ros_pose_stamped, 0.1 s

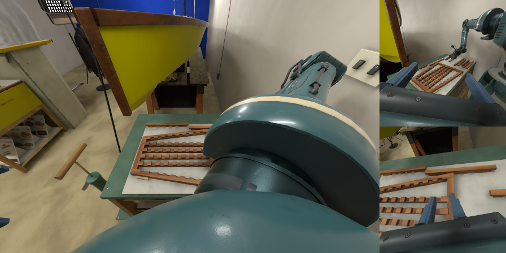R 248 -476 126, 59 -51 -63, -66 -76 -1, 31. L 446 97 335, -25 -97 -7, -94 26 -21, 110. Base. Head -53 43. Camera 79 -66 612, 44 -58 -69, -80 -60 0
right_pose: {position: {x: 0.2478, y: -0.4761, z: 0.1265}, orientation: {x: 0.845, y: -0.317, z: 0.405, w: 0.148}}
right_gripper: {position: 0.0312}
left_pose: {position: {x: 0.4459, y: 0.0970, z: 0.3354}, orientation: {x: 0.386, y: -0.621, z: 0.473, w: 0.492}}
left_gripper: {position: 0.1100}
base: {forward: 0.0000, left: 0.0000, turn_left: 0.000}
head: {pan: -0.926, tilt: 0.758}

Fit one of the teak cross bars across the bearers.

right_pose: {position: {x: 0.2305, y: -0.4939, z: 0.1225}, orientation: {x: 0.816, y: -0.386, z: 0.391, w: 0.181}}
left_pose: {position: {x: 0.4459, y: 0.0970, z: 0.3355}, orientation: {x: 0.386, y: -0.621, z: 0.473, w: 0.492}}
